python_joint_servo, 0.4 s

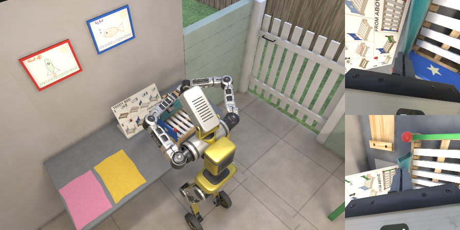R joints 109 43 -108 94 85 -70 125, 555 -217 224, 38 -2 -92, -89 -30 -36, 2. L joints 105 1 -104 76 80 -84 -7, 537 -20 224, 44 17 -88, -89 -7 -46, 2. Torso joints 401. Base. Camera -561 641 1606, 55 -37 -75, -63 -78 -7
right.servo_j([1.900, 0.756, -1.893, 1.645, 1.480, -1.230, 2.186])
right.gripper.move(0.002)
left.servo_j([1.836, 0.020, -1.815, 1.333, 1.393, -1.458, -0.130])
left.gripper.move(0.002)
torso.move(0.401)
base.move(0.000, 0.000, 0.000)

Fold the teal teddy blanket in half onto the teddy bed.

right.servo_j([1.924, 0.839, -1.897, 1.807, 1.430, -1.243, 2.271])
right.gripper.move(0.003)
left.servo_j([1.855, 0.041, -1.809, 1.475, 1.376, -1.488, -0.013])
left.gripper.move(0.003)
